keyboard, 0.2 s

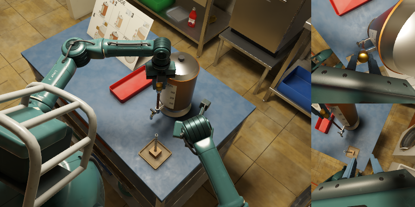R 139 782 428, 8 90 42, 98 0 -19, 40. L 43 869 700, 0 100 0, 99 0 11, 29. Base. Camera 1120, 3 82 58, 100 -3 0

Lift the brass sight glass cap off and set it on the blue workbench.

L> r1 q24 x10
